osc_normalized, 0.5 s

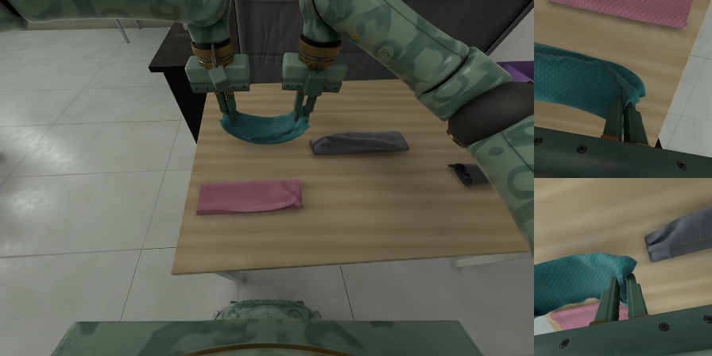R 573 -81 123, 0 5 -100, 0 -100 -5, 11. L 576 86 120, 1 -3 -100, -1 100 -3, 5. Base. Head 0 57. Camera 221 0 401, 54 0 -84, 0 -100 0

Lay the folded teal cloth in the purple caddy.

[0.000, 0.000, 0.000, 0.000, 0.000, 0.000, 0.90, 0.000, 0.000, 0.000, 0.000, 0.000, 0.000, 1.00, 0.125, -0.592, -0.030, 0.000, 0.000]
